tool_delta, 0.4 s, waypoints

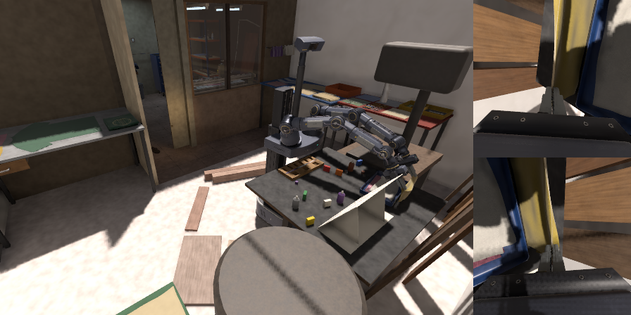R 946 834 1072, 45 75 -49, 51 -66 -55, 2. L 1083 834 1197, 45 75 -48, -51 66 55, 2. Base. Camera 1759, 0 51 86, 100 0 0

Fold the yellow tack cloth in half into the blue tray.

R500500500500500500502 L500500500500500500503 B500500500
